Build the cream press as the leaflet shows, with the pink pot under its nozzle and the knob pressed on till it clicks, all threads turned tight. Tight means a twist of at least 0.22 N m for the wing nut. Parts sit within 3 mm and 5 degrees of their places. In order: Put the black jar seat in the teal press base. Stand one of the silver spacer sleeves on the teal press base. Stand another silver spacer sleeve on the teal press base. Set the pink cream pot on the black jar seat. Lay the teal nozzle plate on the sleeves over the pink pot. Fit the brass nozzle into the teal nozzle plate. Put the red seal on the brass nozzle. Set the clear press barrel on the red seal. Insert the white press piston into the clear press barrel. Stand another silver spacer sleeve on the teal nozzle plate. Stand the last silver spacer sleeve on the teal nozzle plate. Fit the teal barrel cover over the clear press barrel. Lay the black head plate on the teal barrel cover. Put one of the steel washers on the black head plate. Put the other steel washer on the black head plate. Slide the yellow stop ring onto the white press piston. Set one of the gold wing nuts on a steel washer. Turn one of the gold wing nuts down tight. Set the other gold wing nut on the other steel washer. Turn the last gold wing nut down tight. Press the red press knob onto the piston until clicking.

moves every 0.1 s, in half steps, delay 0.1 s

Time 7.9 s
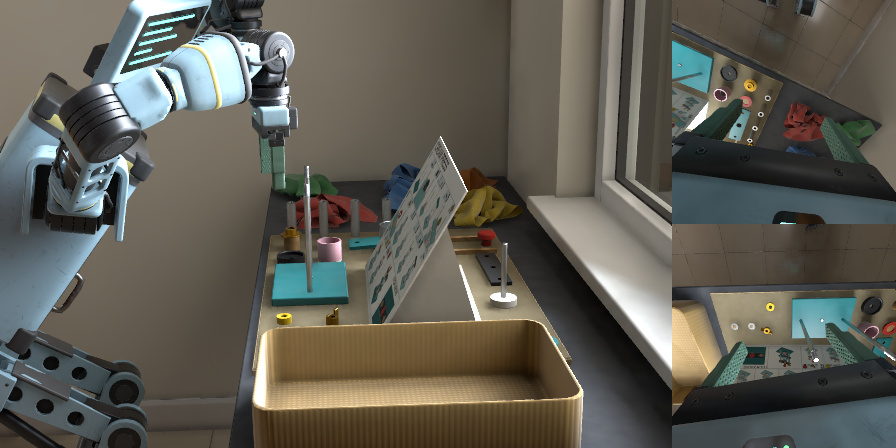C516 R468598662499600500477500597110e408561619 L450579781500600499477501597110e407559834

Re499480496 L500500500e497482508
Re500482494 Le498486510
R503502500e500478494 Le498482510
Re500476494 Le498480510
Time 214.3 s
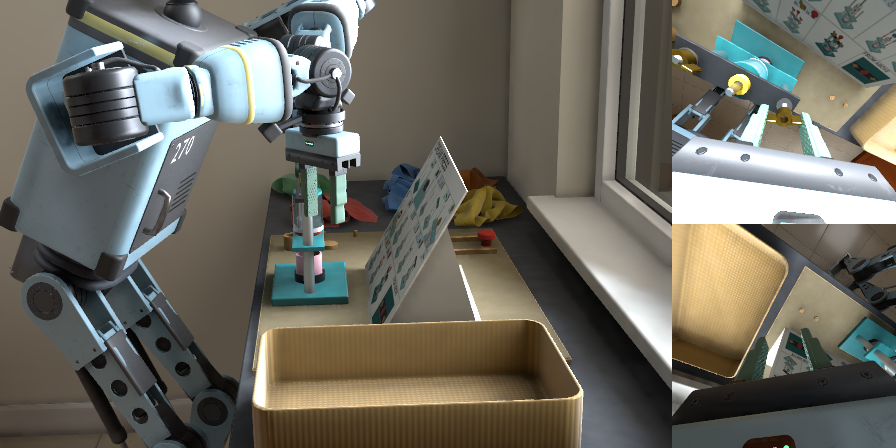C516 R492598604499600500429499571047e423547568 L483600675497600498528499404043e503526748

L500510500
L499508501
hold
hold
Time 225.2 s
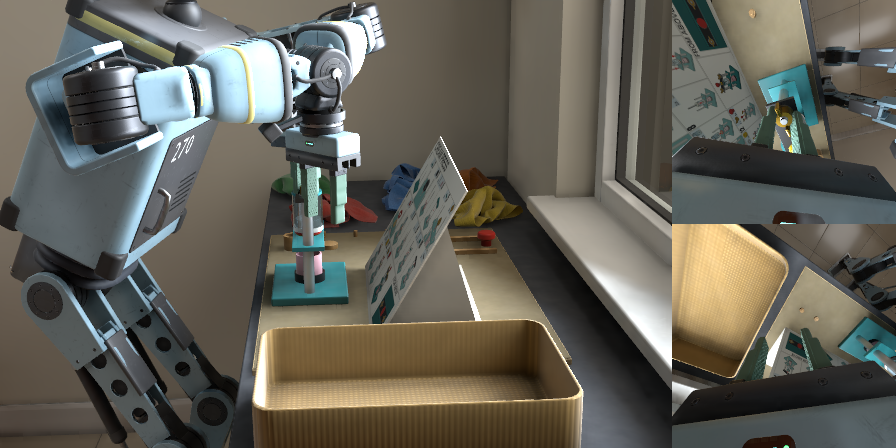C516 R492598603499600500429499571047e423547568 L483606675500600499416501554021e509542748

L500500500500516500500
hold
L500500500500500500500
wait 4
L500500500500504500500
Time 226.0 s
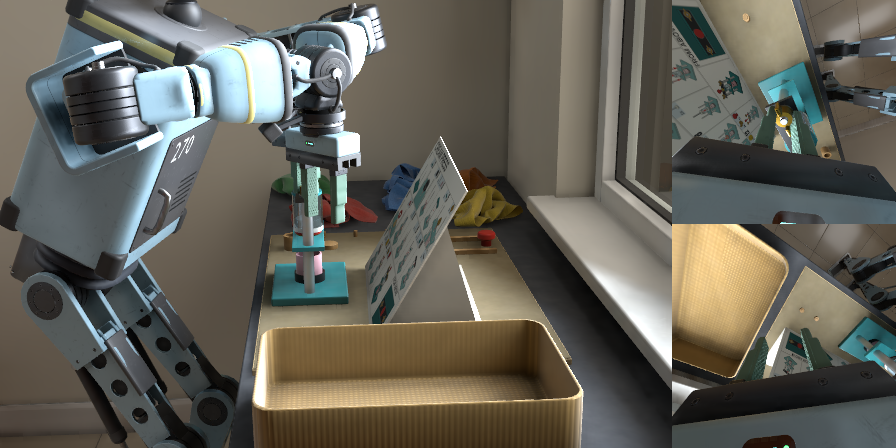C516 R492598603499600500429499571047e423547568 L483606675500600499419501558021e509542748

L500500500500508500500
hold
hold
L500500500500506500526
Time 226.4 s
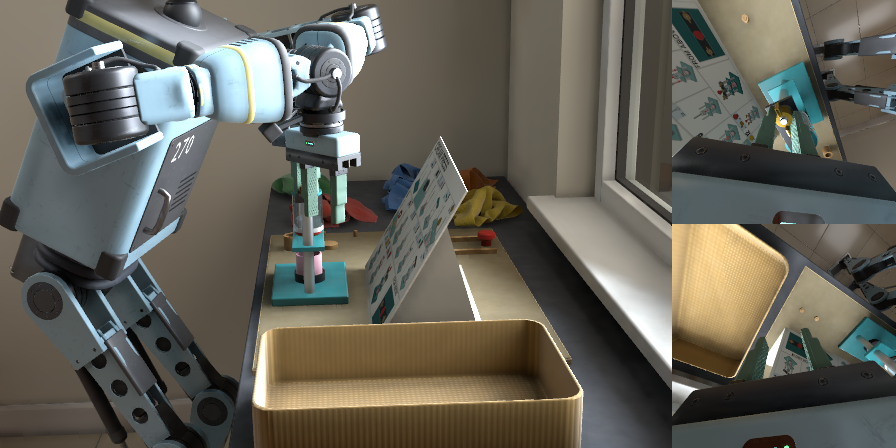C516 R492598604499600500429499571047e423547568 L483606675500600499420501560021e509543748

hold
hold
hold
L500498500
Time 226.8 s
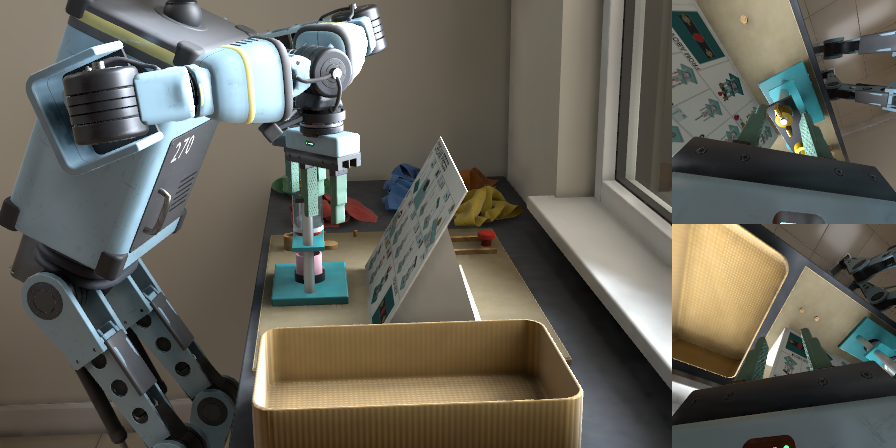C516 R492598603499600500429499571047e423547568 L483606675500600499421501562047e509543748

L501488501
L504474504
L514460517
L526450533500498500500
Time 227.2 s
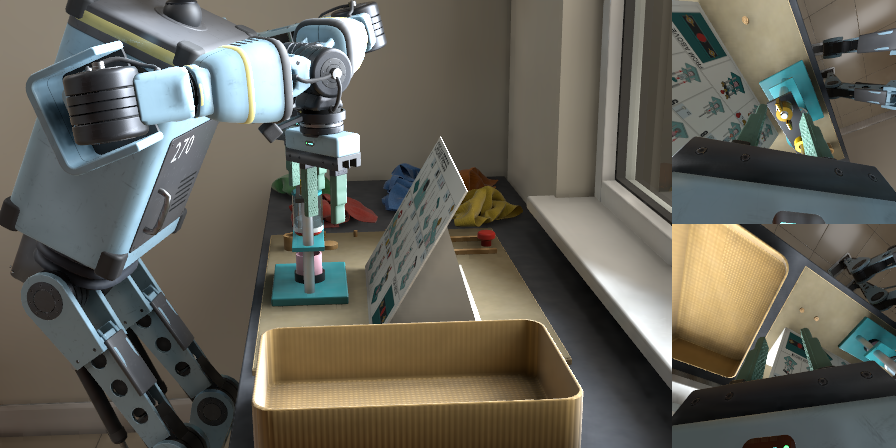C516 R492598603499600500429499571047e423547568 L485601677500600499421501562047e509540750

L543450553500494500500
L556458571500490500500
L564464583501490501500
L567466586501490501500
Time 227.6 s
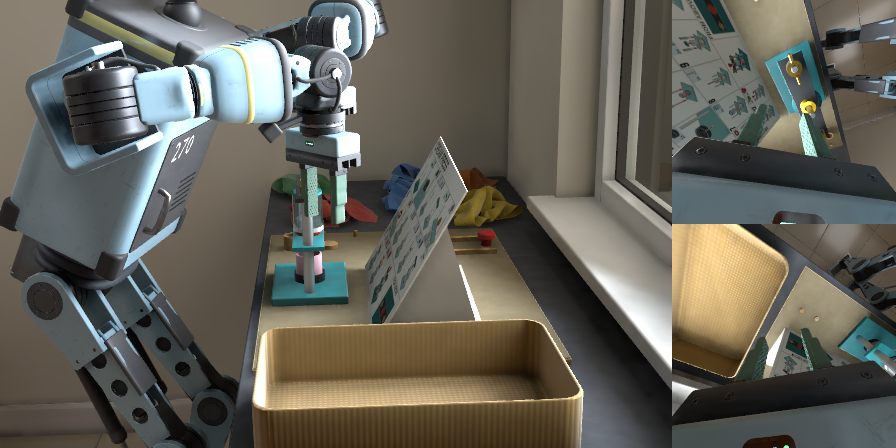C516 R492598604499600500429499571047e423547568 L496591691500600499418501557047e510537768

L568468584501490501500e495490592
L568468584500490500500
L568472584501490499500
L570480583501490499503
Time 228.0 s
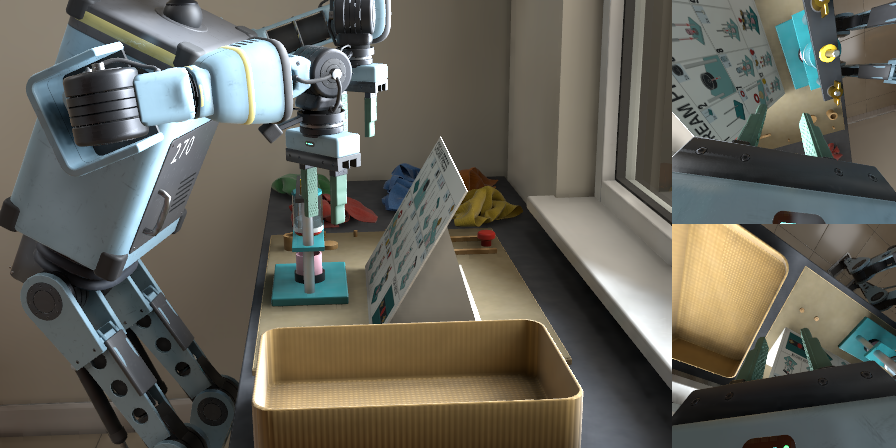C516 R492598603499600500429499571047e423547568 L510584710500600499414500551047e508536787

L574498579501490501500
L578514575501490501500
L577538565501490499500e491524545
L576556555501490499500e495526535
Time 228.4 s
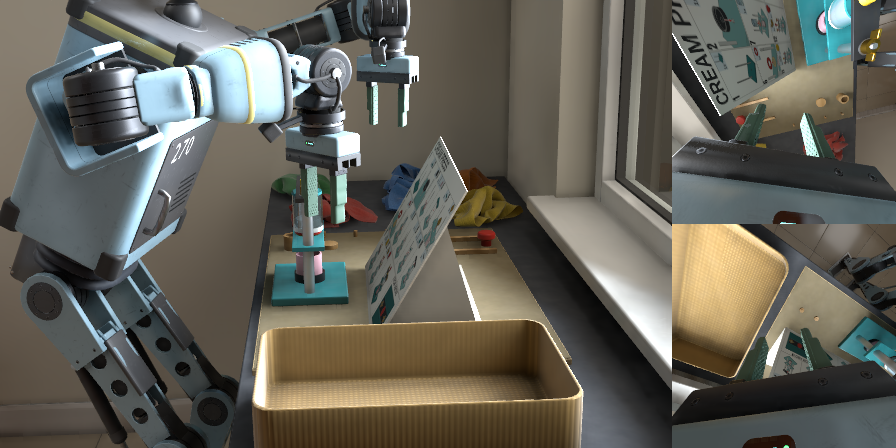C516 R492598604499600500429499571047e423547568 L526587727500600500410500544050e506541800

L574570545500490500500
L573578541500490500500
L572582539501490499500
L570580538501490499500
